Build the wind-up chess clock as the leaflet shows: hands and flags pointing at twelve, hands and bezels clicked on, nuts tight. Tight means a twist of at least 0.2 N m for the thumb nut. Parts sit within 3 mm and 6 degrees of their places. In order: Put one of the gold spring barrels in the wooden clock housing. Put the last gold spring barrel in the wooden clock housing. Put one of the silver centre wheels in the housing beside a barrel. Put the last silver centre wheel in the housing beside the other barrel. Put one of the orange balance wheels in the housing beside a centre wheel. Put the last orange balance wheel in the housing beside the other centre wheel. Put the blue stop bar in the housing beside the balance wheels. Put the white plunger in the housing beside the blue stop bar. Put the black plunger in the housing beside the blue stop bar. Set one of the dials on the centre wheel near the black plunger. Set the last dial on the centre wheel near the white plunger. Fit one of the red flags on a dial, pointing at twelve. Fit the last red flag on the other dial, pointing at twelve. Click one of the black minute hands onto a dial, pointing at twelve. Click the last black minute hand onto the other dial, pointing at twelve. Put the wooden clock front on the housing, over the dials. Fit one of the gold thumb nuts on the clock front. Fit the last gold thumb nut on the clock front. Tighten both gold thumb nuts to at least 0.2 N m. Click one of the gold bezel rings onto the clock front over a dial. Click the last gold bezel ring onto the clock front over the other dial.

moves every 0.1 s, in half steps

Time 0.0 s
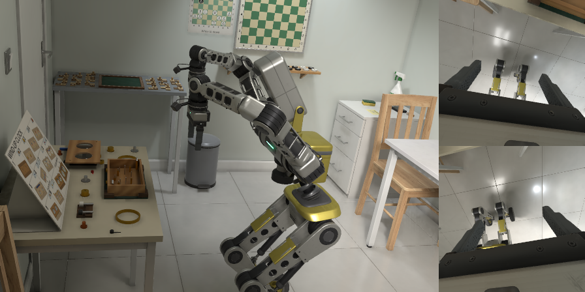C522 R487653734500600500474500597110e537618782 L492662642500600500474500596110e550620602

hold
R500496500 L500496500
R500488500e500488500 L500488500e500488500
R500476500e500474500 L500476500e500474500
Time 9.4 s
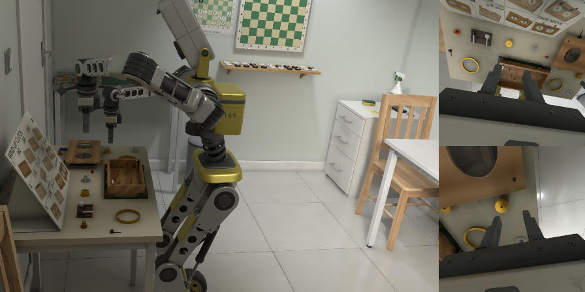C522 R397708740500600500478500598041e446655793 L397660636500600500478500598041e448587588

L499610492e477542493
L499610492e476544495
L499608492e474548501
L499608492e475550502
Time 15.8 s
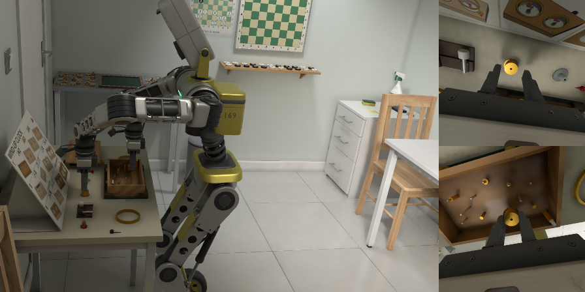C522 R433708674500600500479500598025e413661743 L396712633500600500478500598041e436618587

R499512498 L504526498
R499522498 L504532500
R500528500 L503528501
R500530500 L500516500
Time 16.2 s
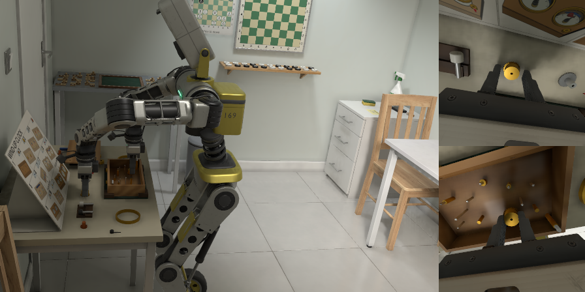C522 R433713674500600500479500598024e413662743 L397718633500600500478500598041e436622588

R500526500
R500516500
L500500500
hold
L500500500500500500460
hold
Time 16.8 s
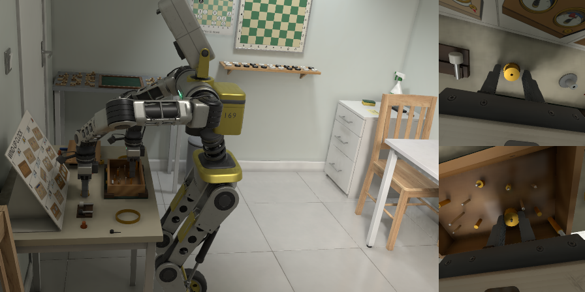C522 R433715674500600500479500598024e414663744 L397718633500600500478500598041e436622588

hold
hold
hold
hold
L500488500
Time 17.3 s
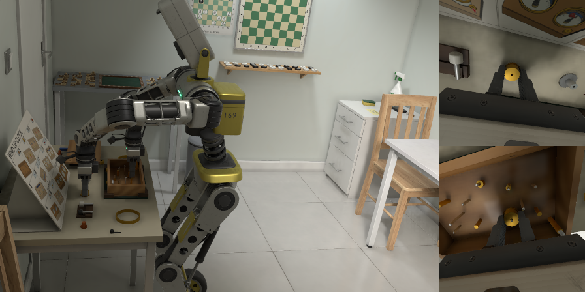C522 R433715674500600500479500598024e414663744 L397718633500600500478500598026e436622588

L500468500
L499454498
L500452500
L500464500
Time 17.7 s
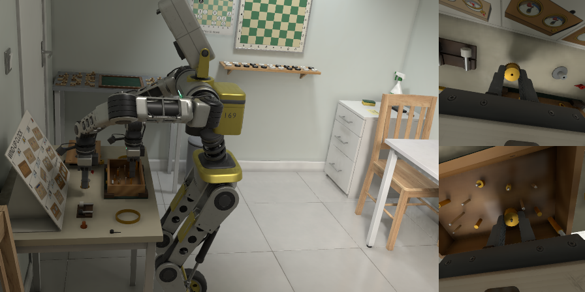C522 R433715674500600500479500598024e414663744 L397709633500600500478500598026e437618586

hold
hold
hold
hold
R500502500500500500510
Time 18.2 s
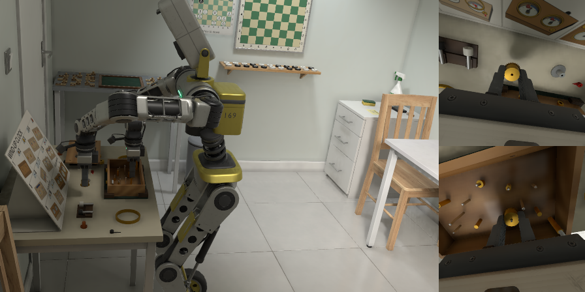C522 R433715674500600500479500598024e414663744 L397708633500600500478500598026e437616586

R500502500500500500508
hold
R500500500
R500494500 L501496502
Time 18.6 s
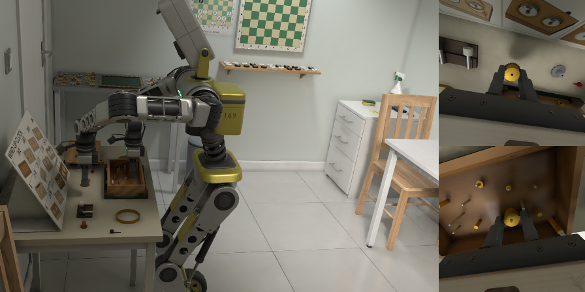C522 R433716674500600500479500598032e414663744 L397708633500600500478500598026e437617586

R500472500 L506476504
R499448503 L518454505
R495432513500502500500 L546454515e515458489
R489430529500504500495 L576466528e516458491
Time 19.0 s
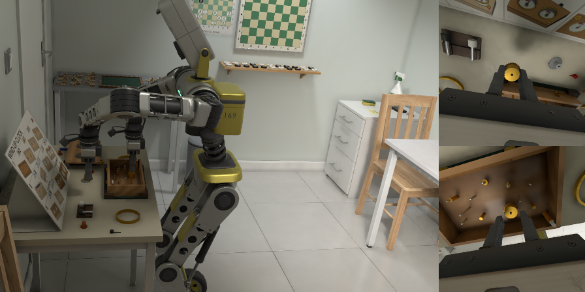C522 R432706675500600500479500598032e412659744 L402701635500600500478500598026e439611584

R477454561500508500500e498460564 L593482533e513468494
R467484589500510500500 L599494535e507480497
R461498605500510500500 L600500537e501484506
R465502608502510499500 L597502536e496486515
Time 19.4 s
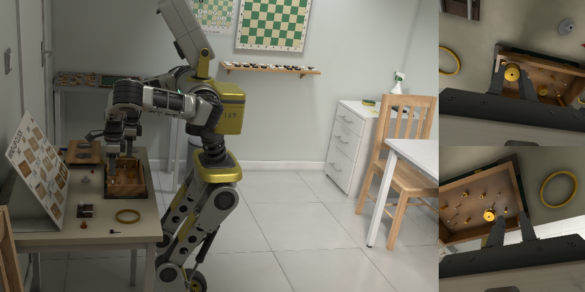C522 R426700692500600499485501599027e415652763 L422699642499600500478500598026e441606584

R472502609502510499500 L591514532e487498521
R479502610500510500500 L578530527e480514524
R488500610500510500500 L547542516e479526522
R497500611502510499500 L516544506
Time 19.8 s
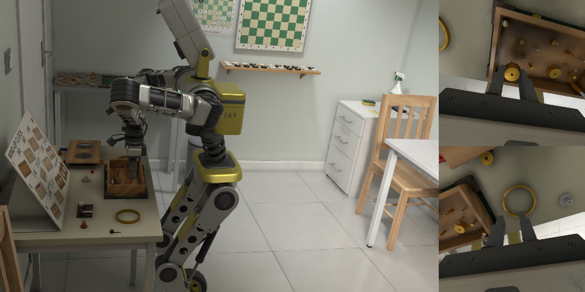C522 R421700715500600499493501600027e431643787 L438704648500600500479500598026e438608589

R504500612503510501500 L500528500502500499500
R508504610501510502500
R511520604500510500500
R510538592500510500500
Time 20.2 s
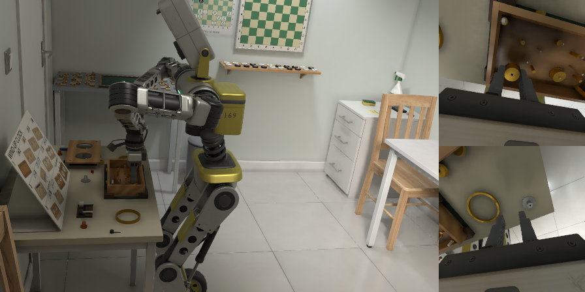C522 R422701736499600499499501600027e453630802 L438708648500600500479500598026e437610589

R506548558500508500500 L500500500
R503548527502506499500
R500530509
R499512503
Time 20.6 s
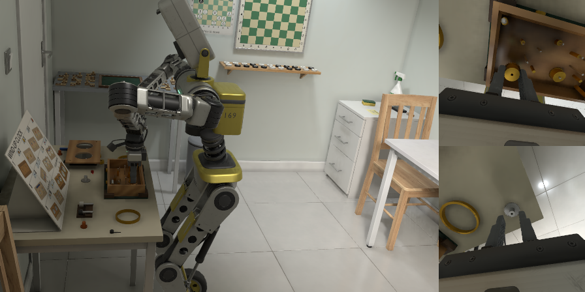C522 R423711747500600500504500600027e458628804 L438708648500600500479500598026e437610589

hold
hold
R499512498 L500504500
R501526497 L502510499
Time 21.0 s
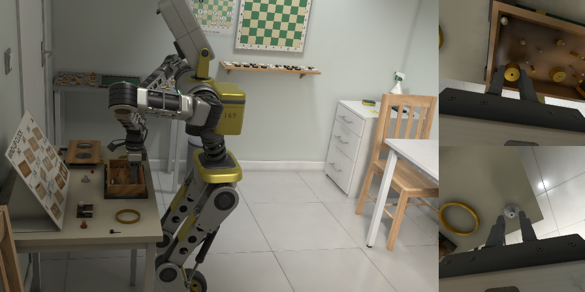C522 R423712747500600500504500600027e457628803 L438708648500600500479500598026e437611589

R502532499 L502520499
R500526500 L500528500
R500516500 L500530500
L500528500e496528500
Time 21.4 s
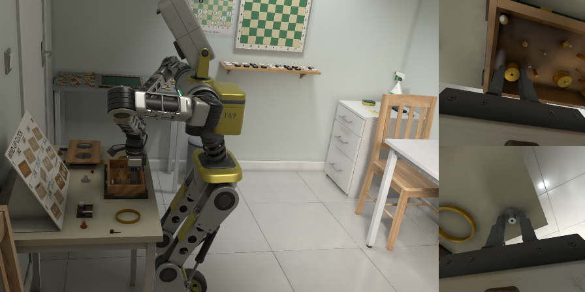C522 R423718746500600500504500600027e455631803 L438713648500600500479500598026e435615590

L500516500e499522494
hold
hold
R500500500500500500473
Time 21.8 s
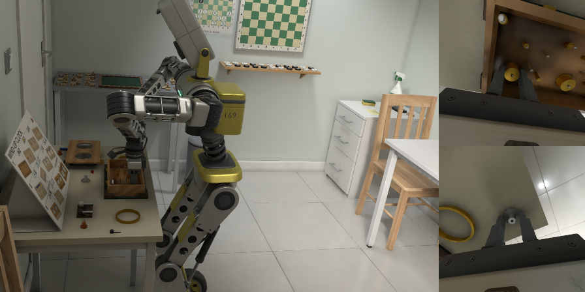C522 R424718746500600500504500600027e455631803 L438715648500600500479500598026e435618589

hold
L500500500
hold
R500496500
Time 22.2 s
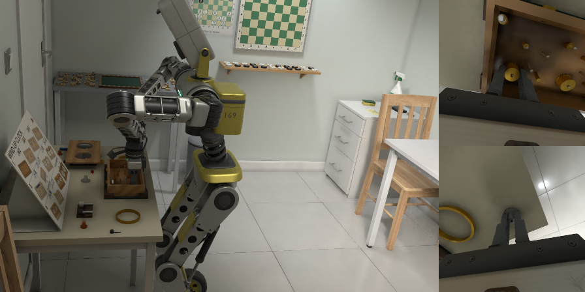C522 R424718746500600500504500600011e455631803 L438715648500600500479500598026e435618589

R500478500
R500458500
R500452500
R500458500
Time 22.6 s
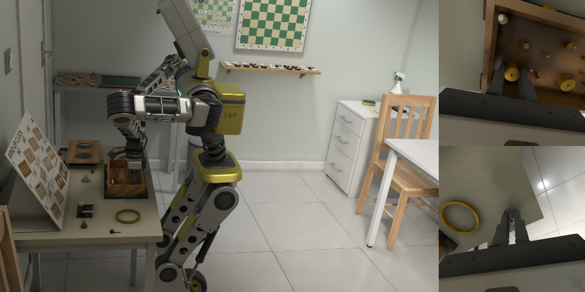C522 R424709746500600500504500600011e458628804 L438715648500600500479500598026e435618590

R498474501
hold
hold
hold
R499476494 L500500500500500500510
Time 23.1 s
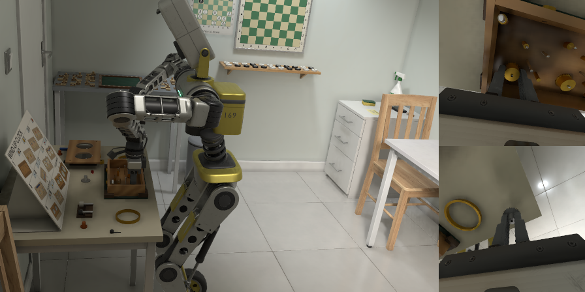C522 R423707747500600500504500600011e459627804 L438715648500600500479500598026e435618590

R496454482 L500500500500500500507
R489454450
R482470420
R479484404e398558453
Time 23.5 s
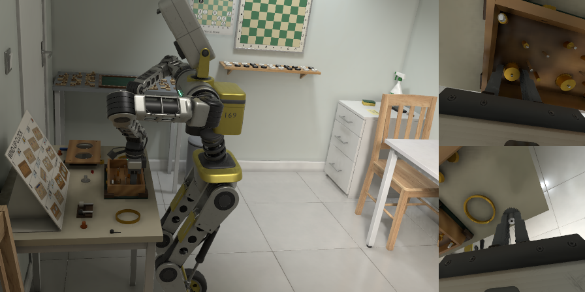C522 R421699737500600500504500600011e451631801 L438715648500600500479500598033e435617590

R479494398e393552441 L500498500
R482500396e398552427 L500478500
R489502396 L499456498
R498500396498500501500 L498440496500506500500
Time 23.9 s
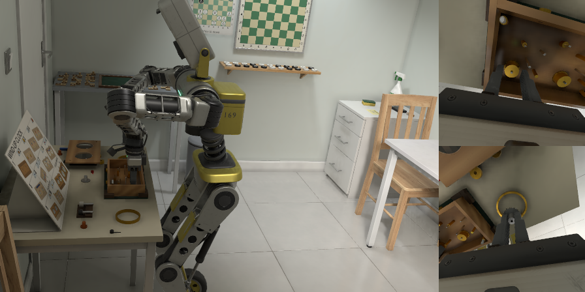C522 R418698715500600500505499600011e429643786 L438711647500600500479500598033e436614588

R506498395 L496432491500512500494
R515500395 L483442466500524500500
R522500396 L473460444500532500500
R525500399 L472476442499530498500
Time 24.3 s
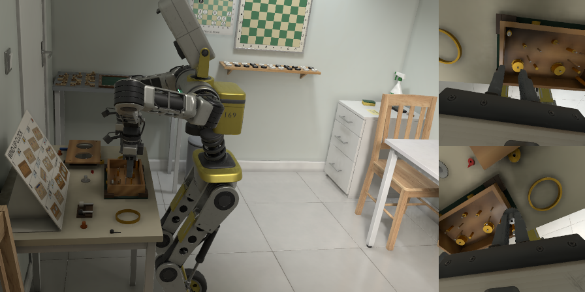C522 R420698692500600500505500600011e415651764 L435699641500600501494499600027e444605580

R525504408 L479486457500522500500
R519520435 L488496477498512501500
R511530465
R503522488
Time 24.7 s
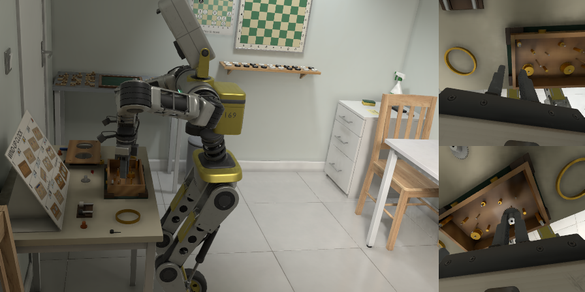C522 R424702678500600500505500600011e411655748 L432697635500600500505500600027e448604576

hold
hold
hold
R501506502
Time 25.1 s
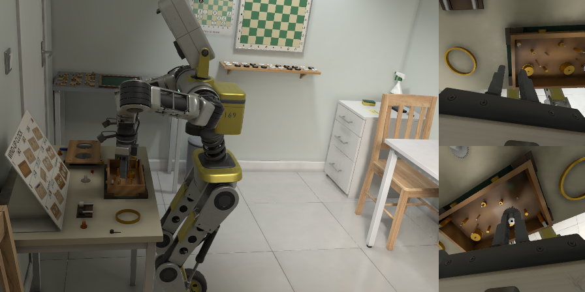C522 R424703678500600500505500600011e411656748 L432697635500600500505500600027e448604576

R503512501
R501518502
R501522502
R500526500
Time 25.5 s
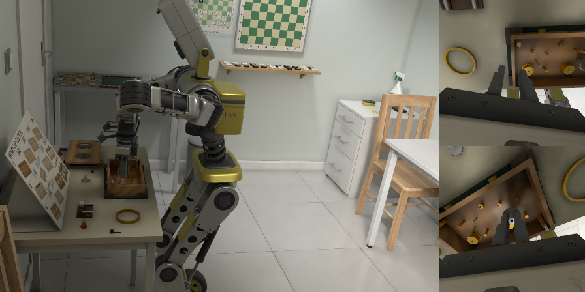C522 R425707678500600500504500600011e412657749 L432697635500600500505500600027e448604576

R500526500
R500526500
R500526500
R500524500
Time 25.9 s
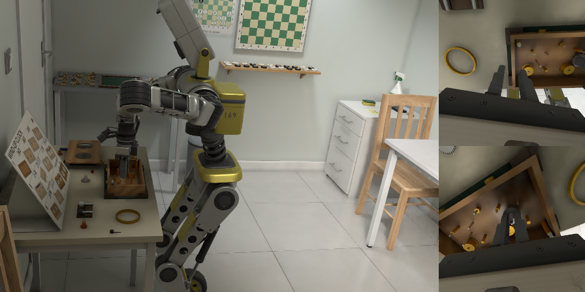C522 R425712678500600500505500600011e413659749 L432697635500600500505500600027e448604576

R500522500
hold
R500504500
hold
hold
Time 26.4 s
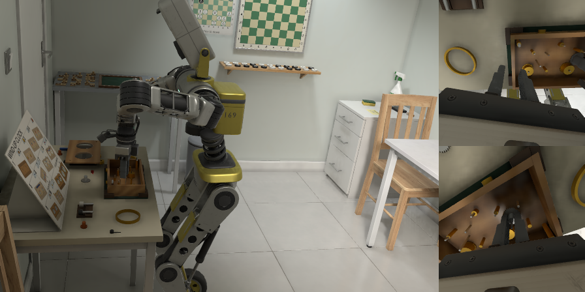C522 R425715678500600500504500600011e414660749 L432697635500600500505500600027e448604576

R500500500500500500510
R500500500500500500506
hold
hold
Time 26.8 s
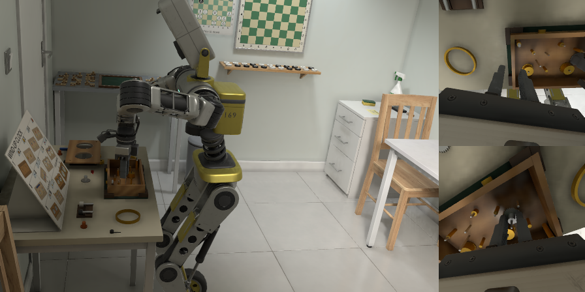C522 R425715678500600500505500600017e414660749 L432697635500600500505500600027e448604576

R499486498
R500462500
R495442502 L488500508
R483432510 L468502521
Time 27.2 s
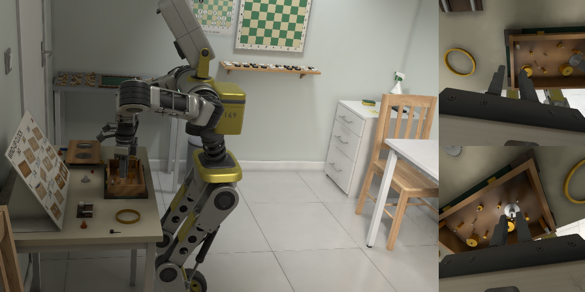C522 R424706678500600500504501600017e413657749 L430697636500600500505500600027e447604577

R459444521502500499509 L446504535
R429472536 L425506549
R409496547 L415506555e455518562
R404504549 L411506557e459518564
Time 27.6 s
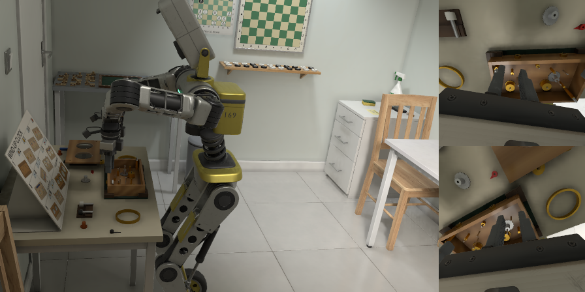C522 R411701685500600500504500600026e412651757 L416698645500600500505500600027e439607587

R404504549 L411506557e461526565
R404504549 L411508557e466530566
R404504549 L416518553e467540569
R403504548 L424538547e473548567
